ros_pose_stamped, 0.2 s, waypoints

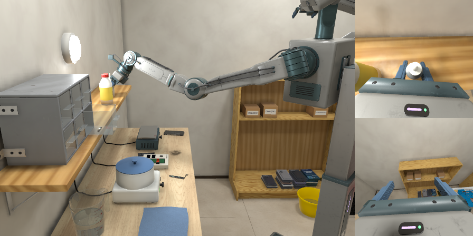R 389 -567 1614, 60 -62 -50, -71 -70 1, 110. L 865 585 1252, 52 40 -76, 61 -79 0, 33. Camera -417 1391 1590, 66 -68 -32, -72 -70 0
right_pose: {position: {x: 0.3893, y: -0.5672, z: 1.6144}, orientation: {x: 0.799, y: -0.330, z: 0.461, w: 0.200}}
right_gripper: {position: 0.1100}
left_pose: {position: {x: 0.8646, y: 0.5853, z: 1.2524}, orientation: {x: -0.887, y: -0.302, z: -0.331, w: 0.111}}
left_gripper: {position: 0.0333}

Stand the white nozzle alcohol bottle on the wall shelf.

right_pose: {position: {x: 0.3893, y: -0.5670, z: 1.6144}, orientation: {x: 0.799, y: -0.330, z: 0.461, w: 0.199}}
left_pose: {position: {x: 0.8645, y: 0.5854, z: 1.2451}, orientation: {x: -0.887, y: -0.302, z: -0.331, w: 0.111}}
left_gripper: {position: 0.0291}
